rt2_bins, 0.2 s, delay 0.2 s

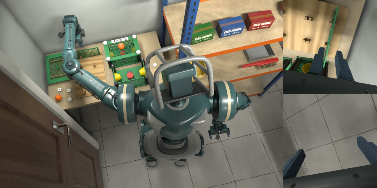R 56 -375 435, -29 -25 -92, -7 97 -24, 110. L 533 522 965, 0 0 -100, 99 16 0, 24. Base. Camera -342 99 2205, 39 4 -92, -1 -100 -5

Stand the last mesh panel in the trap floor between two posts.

0 128 128 128 128 128 128 0 126 128 122 128 128 129 200 128 128 128
